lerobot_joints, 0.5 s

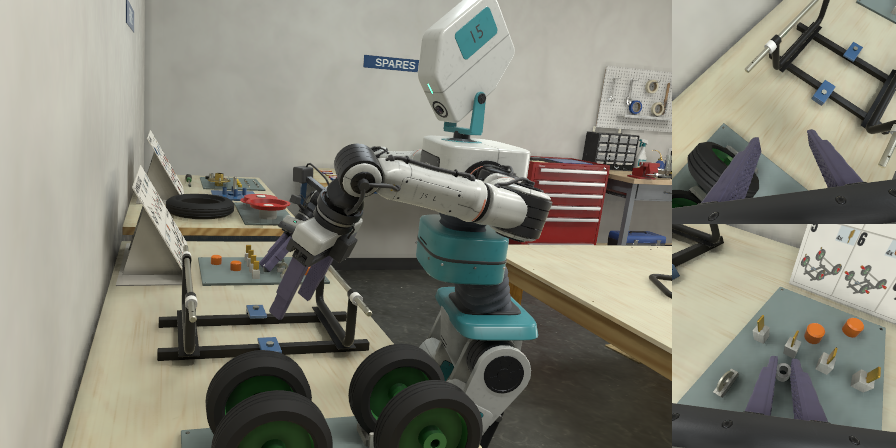R joints 79 64 -105 111 48 -28 -141, 546 -214 20, 60 37 -71, 53 -85 0, 20. L joints 103 81 -91 67 110 -88 -45, 476 549 196, 31 -33 -89, -56 -82 11, 70. Torso joints 354. Base. Camera 494 1461 533, -8 -97 -22, -99 7 8
{"right_j1.pos": 78.7, "right_j2.pos": 64.2, "right_j3.pos": -104.6, "right_j4.pos": 111.2, "right_j5.pos": 47.6, "right_j6.pos": -28.5, "right_j7.pos": -141.4, "right_grip.pos": 16, "left_j1.pos": 103.1, "left_j2.pos": 80.8, "left_j3.pos": -90.8, "left_j4.pos": 67.2, "left_j5.pos": 110.5, "left_j6.pos": -88.4, "left_j7.pos": -44.5, "left_grip.pos": 55, "t1.pos": 354.3, "forward.pos": 0.0, "left.pos": 0.0, "turn_left.pos": 0.0}

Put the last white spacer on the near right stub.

{"right_j1.pos": 82.6, "right_j2.pos": 65.8, "right_j3.pos": -104.1, "right_j4.pos": 114.2, "right_j5.pos": 55.4, "right_j6.pos": -31.4, "right_j7.pos": -142.1, "right_grip.pos": 0, "left_j1.pos": 103.1, "left_j2.pos": 80.8, "left_j3.pos": -90.8, "left_j4.pos": 67.2, "left_j5.pos": 110.5, "left_j6.pos": -88.4, "left_j7.pos": -44.5, "left_grip.pos": 55, "t1.pos": 354.3, "forward.pos": 0.3, "left.pos": -0.1, "turn_left.pos": 0.0}
